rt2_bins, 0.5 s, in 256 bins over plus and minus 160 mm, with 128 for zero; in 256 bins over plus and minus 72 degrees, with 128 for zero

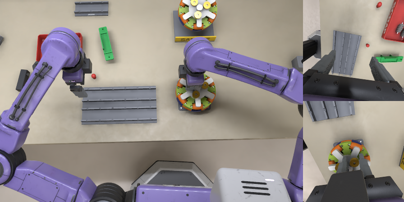R 474 16 97, 0 0 -100, 99 11 0, 32. L 438 362 177, 0 0 -100, 100 8 0, 94. Base. Camera 142 132 963, 29 1 -96, 5 -100 0

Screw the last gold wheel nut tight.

0 130 128 128 128 128 97 199 128 128 128 128 128 128 0 128 128 128
